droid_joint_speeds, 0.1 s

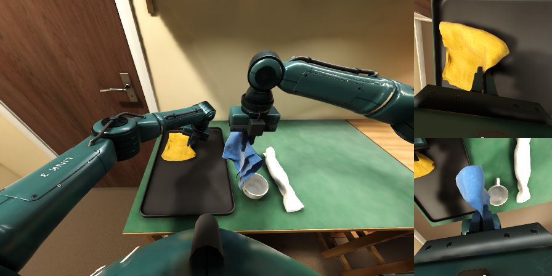R joints 94 36 -82 110 98 -99 -105, 406 -113 1013, -1 0 -100, 0 -100 0, 4. L joints 80 -2 -97 43 68 -88 -134, 600 80 835, 13 36 -92, -1 -93 -36, 4. Torso joints 374. Base. Head 0 42. Camera 113 0 1309, 74 0 -67, 0 -100 0

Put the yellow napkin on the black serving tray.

[0.00, 0.00, 0.00, 0.00, 0.00, 0.00, 0.00, 1.00, 0.00, -0.04, 0.00, -0.04, 0.00, 0.00, -0.01, 0.87, 0.000, 0.000, 0.000, 0.00, 0.00, 0.00]
